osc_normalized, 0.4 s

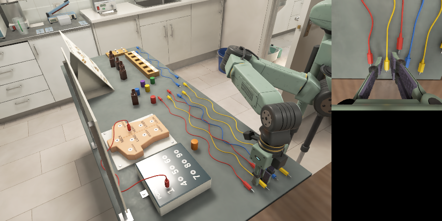R 613 54 22, 0 -1 -100, -100 -1 0, 20. Base. Camera 1032 283 611, -35 -71 -60, -87 49 -7

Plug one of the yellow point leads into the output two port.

[0.000, 0.001, -0.018, 0.000, 0.000, 0.000, 0.66, 0.000, 0.000, 0.000]
